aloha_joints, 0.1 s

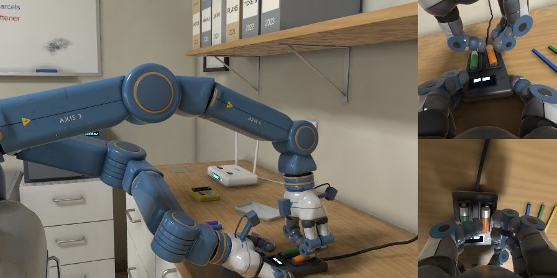R joints -14 74 -29 43 1 62 91, 670 -149 57, 9 -11 -99, 5 -99 12, 10, tips 0 -17 107, 16 16 109, -15 16 109. L joints 7 104 58 86 8 -85 2, 599 -138 25, 92 4 -39, -1 -99 -14, 67, tips 0 46 116, 15 -36 116, -15 -50 117. Torso joints 195. Camera 219 -815 387, 34 93 -15, 94 -34 1
[0.119, 1.813, 1.010, 1.496, 0.134, -1.490, 0.043, 0.58, 0.000, 0.046, 0.116, 0.015, -0.036, 0.116, -0.015, -0.050, 0.117, -0.247, 1.289, -0.512, 0.756, 0.022, 1.084, 1.592, 0.09, 0.000, -0.017, 0.107, 0.016, 0.016, 0.109, -0.015, 0.016, 0.109, 0.195]

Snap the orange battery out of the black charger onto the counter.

[0.119, 1.813, 1.010, 1.496, 0.133, -1.489, 0.045, 0.45, 0.000, 0.036, 0.115, 0.015, -0.036, 0.116, -0.015, -0.035, 0.116, -0.245, 1.299, -0.511, 0.759, 0.023, 1.071, 1.594, 0.11, 0.000, -0.018, 0.108, 0.016, 0.017, 0.109, -0.015, 0.017, 0.109, 0.195]
